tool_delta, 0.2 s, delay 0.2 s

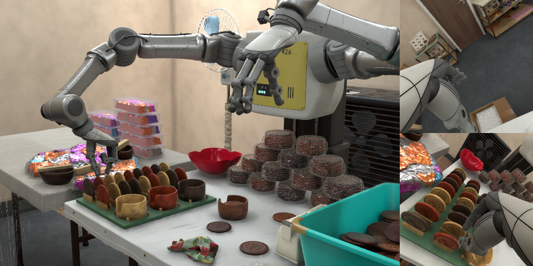R -301 427 1431, 1 100 -4, 77 2 64, 6, tips 16 34 134, 17 66 135, 7 47 80, -11 43 72. L 109 135 907, 0 100 0, 70 0 71, 104, tips 9 10 133, 25 -112 135, 6 -113 135, -11 -113 131. Base. Camera 560, 0 21 98, 100 0 0

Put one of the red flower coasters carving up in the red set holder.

R505500520498504498500t500500500i500501500m500500499r500500500 L500500500 B500500500
